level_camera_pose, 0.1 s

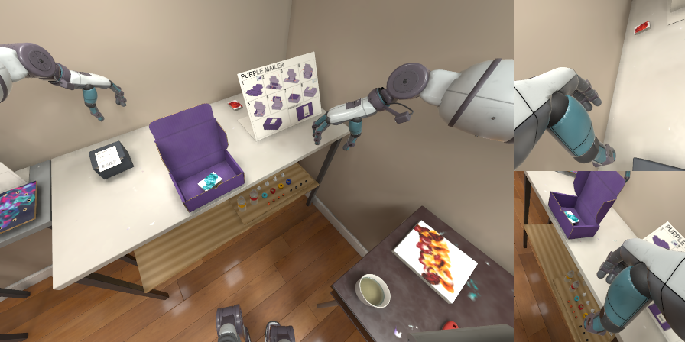R 260 470 480, 0 100 -2, -93 1 36, 74, tips 22 11 154, 30 105 155, 6 105 154. L -568 455 649, -11 99 4, -36 0 -93, 82, tips 22 -7 153, 30 -109 155, 6 -110 154. Base. Head -4 53. Camera 1511, 0 80 60, 100 0 0
R565617370500600498407501536074t500500500i500500500m500500500 L358614412489599504464500407082t500500500i500500500m500500500 B500500500 E500500

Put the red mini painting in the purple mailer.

R565617370500600498407500536074 L358613412489599504464500407082m500499500 B515508429
